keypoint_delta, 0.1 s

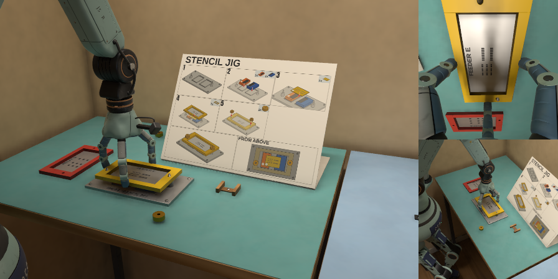R -209 419 854, 0 100 0, -81 0 -58, 115, tips 0 -67 147, 58 32 147, -55 30 147. Base. Camera 457, -1 38 93, 100 2 0

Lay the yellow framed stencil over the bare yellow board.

R500503500488500491512500508t501513501i487488501m509494501 B500500500
